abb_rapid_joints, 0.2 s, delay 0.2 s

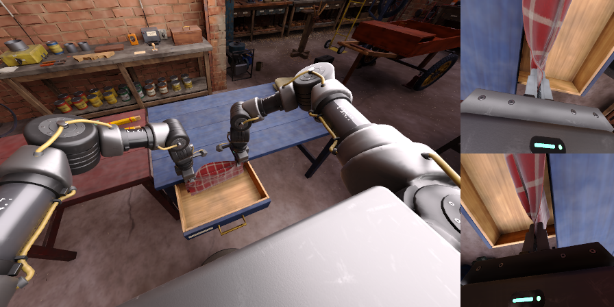R joints 90 26 -120 95 -60 -4 68, 518 -223 832, 1 0 -100, 100 1 1, 3. L joints 87 -4 -117 77 -63 2 82, 517 11 831, 1 0 -100, -100 -1 -1, 3. Torso joints 768. Base. Camera 121 -28 1458, 58 -23 -78, -37 -93 0
T_ROB_R: MoveAbsJ [89.6,25.9,-120.0,95.1,-59.9,-3.6,67.9], vmax, fine, tool0;
T_ROB_R: g_MoveTo 3.4;
T_ROB_L: MoveAbsJ [86.9,-3.5,-117.0,76.7,-63.4,2.4,82.4], vmax, fine, tool0;
T_ROB_L: g_MoveTo 3.4;
Set_torso [768.4];
Set_base [0.0,0.0,0.0];

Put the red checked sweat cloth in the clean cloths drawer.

T_ROB_R: MoveAbsJ [85.7,26.4,-120.7,96.2,-57.3,-9.4,68.2], vmax, fine, tool0;
T_ROB_R: g_MoveTo 5.7;
T_ROB_L: MoveAbsJ [83.5,-3.7,-118.3,78.1,-61.6,-3.4,83.9], vmax, fine, tool0;
T_ROB_L: g_MoveTo 2.6;
Set_base [-0.1,0.0,0.0];
